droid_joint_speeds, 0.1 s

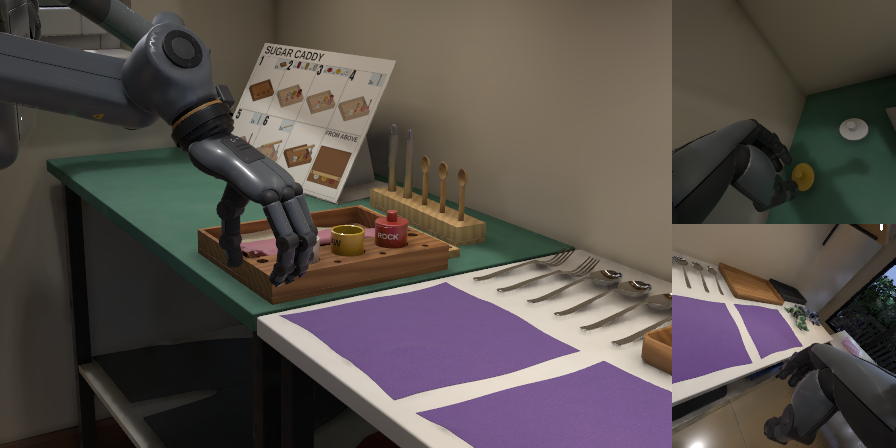R joints 103 136 -122 140 48 -61 76, 412 -489 956, 0 0 -100, 76 -65 0, 55, tips 16 11 124, 27 82 125, 6 83 125, -16 83 121. L joints 21 113 -61 88 72 -37 77, 411 768 897, -2 2 -100, -42 -91 -1, 22, tips 17 -28 123, 25 -66 124, 6 -66 125, -13 -41 67. Torso joints 599. Base. Camera 294 -1378 1264, 20 94 -29, 98 -21 2

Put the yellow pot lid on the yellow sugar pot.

[0.00, 0.01, 0.00, 0.00, 0.00, 0.01, -0.01, 0.42, 0.000, 0.000, 0.000, 0.000, 0.000, 0.000, 0.000, 0.000, 0.000, 0.000, 0.000, 0.000, 0.01, -0.42, 0.02, -0.45, -0.35, -0.10, 0.15, 0.77, 0.000, 0.000, 0.000, 0.000, 0.000, 0.000, 0.000, 0.000, 0.000, 0.000, 0.000, 0.000, 0.001, 0.000, 0.000, 0.00]
